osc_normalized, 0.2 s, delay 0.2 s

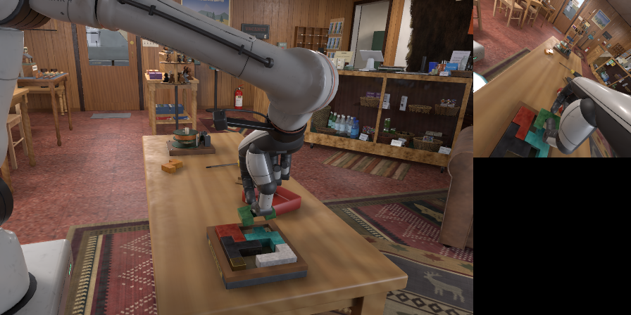R 546 -53 60, 1 -1 -100, 11 99 -1, 5, tips 24 47 155, 25 83 157, 9 63 95, -14 59 85, -31 57 77. Base. Camera 307 -614 361, 32 90 -31, 95 -32 3

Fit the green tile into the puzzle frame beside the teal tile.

[0.003, 0.000, -0.007, 0.000, 0.000, 0.000, 1.00, 0.000, 0.006, -0.005, 0.004, -0.006, 0.000, 0.000, 0.000, 0.000, 0.002, 0.004, -0.010, 0.000, 0.000, 0.000, 0.000, 0.000, 0.000]
